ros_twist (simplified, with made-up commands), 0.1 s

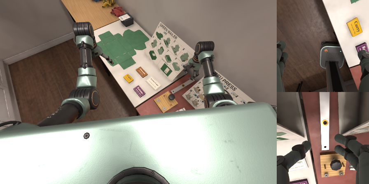R 494 -422 170, -9 -4 -100, -89 -44 10, 43, tips 0 -31 146, 12 29 147, -12 30 147. L 589 193 265, 0 0 -100, 0 -100 0, 126, tips 0 75 145, 12 -74 147, -12 -74 147. Base. Camera 113 -7 832, 39 -4 -92, -11 -99 0

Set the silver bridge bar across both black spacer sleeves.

right_twist: {linear: {x: -0.001, y: -0.029, z: -0.198}, angular: {x: -0.09, y: -0.03, z: 0.14}}
right_gripper: {position: 0.043}
right_thumb: {thumb_x: 0.000, thumb_y: 0.000, thumb_z: 0.000}
right_index: {index_x: 0.000, index_y: 0.000, index_z: 0.000}
right_middle: {middle_x: 0.000, middle_y: 0.000, middle_z: 0.000}
left_twist: {linear: {x: 0.001, y: -0.006, z: 0.001}, angular: {x: 0.00, y: 0.00, z: 0.00}}
left_gripper: {position: 0.126}
left_thumb: {thumb_x: 0.000, thumb_y: 0.000, thumb_z: 0.000}
left_index: {index_x: 0.000, index_y: 0.000, index_z: 0.000}
left_middle: {middle_x: 0.000, middle_y: 0.000, middle_z: 0.000}
cmd_vel: {linear: {x: 0.000, y: 0.000}, angular: {z: 0.00}}
